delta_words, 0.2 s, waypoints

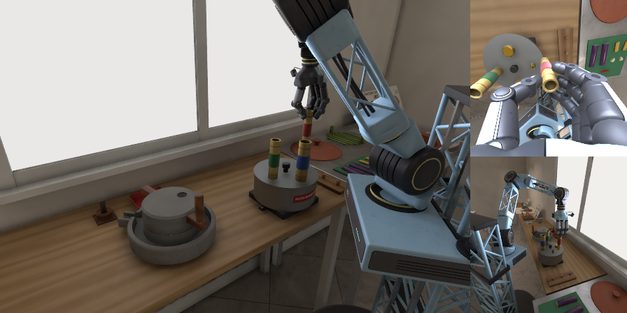R 288 318 1100, 10 99 5, 89 -11 44, 24, tips 0 -23 175, 30 14 176, 0 25 179, -30 14 176. Camera 657, 1 42 91, 100 -2 0

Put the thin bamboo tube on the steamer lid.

R left 20 down 11 near 34 tipaway 0 close 14t500507498i500500500m500489497r500500500
